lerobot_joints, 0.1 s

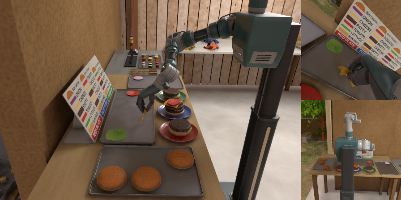R joints 68 23 -99 102 27 -77 93, 525 38 81, 2 0 -100, 100 -2 2, 1, tips 16 46 122, 21 63 125, 4 61 124, -13 59 121, -28 60 109. Torso joints 834. Base. Camera 517 1080 639, -1 -90 -43, -100 0 2
{"j1.pos": 68.2, "j2.pos": 22.9, "j3.pos": -99.1, "j4.pos": 101.6, "j5.pos": 27.2, "j6.pos": -76.9, "j7.pos": 93.1, "grip.pos": 1, "thumb_x.pos": 15.9, "thumb_y.pos": 45.9, "thumb_z.pos": 122.1, "index_x.pos": 21.2, "index_y.pos": 63.2, "index_z.pos": 124.7, "middle_x.pos": 3.7, "middle_y.pos": 61.1, "middle_z.pos": 124.4, "ring_x.pos": -12.7, "ring_y.pos": 58.6, "ring_z.pos": 121.4, "little_x.pos": -27.8, "little_y.pos": 60.1, "little_z.pos": 109.3, "t1.pos": 833.7, "forward.pos": 0.0, "left.pos": 0.0, "turn_left.pos": 0.0}

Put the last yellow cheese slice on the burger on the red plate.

{"j1.pos": 68.6, "j2.pos": 22.3, "j3.pos": -99.5, "j4.pos": 106.3, "j5.pos": 26.8, "j6.pos": -77.7, "j7.pos": 91.2, "grip.pos": 0, "thumb_x.pos": 15.9, "thumb_y.pos": 48.9, "thumb_z.pos": 121.1, "index_x.pos": 21.2, "index_y.pos": 60.2, "index_z.pos": 123.7, "middle_x.pos": 3.8, "middle_y.pos": 59.3, "middle_z.pos": 123.7, "ring_x.pos": -12.7, "ring_y.pos": 58.5, "ring_z.pos": 121.4, "little_x.pos": -27.8, "little_y.pos": 60.0, "little_z.pos": 109.3, "t1.pos": 833.7, "forward.pos": 0.0, "left.pos": 0.1, "turn_left.pos": 0.0}
